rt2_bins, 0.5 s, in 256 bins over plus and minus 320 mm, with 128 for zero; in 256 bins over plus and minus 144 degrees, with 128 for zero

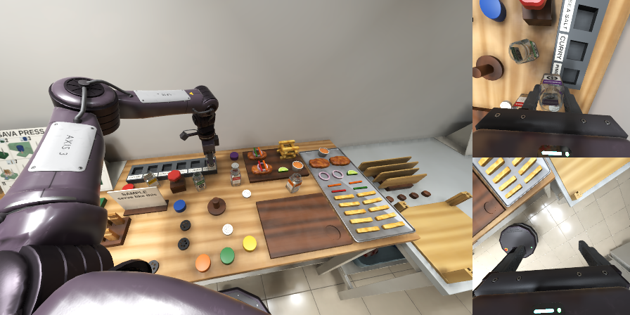R 362 -507 269, 0 0 -100, 0 -100 0, 110. L 571 315 112, -1 0 -100, 83 55 -1, 43. Base. Head 20 44. Camera 131 27 620, 67 25 -70, 34 -94 0

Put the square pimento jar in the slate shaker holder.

0 128 128 128 128 128 128 0 142 141 124 128 128 125 168 128 128 128 128 128
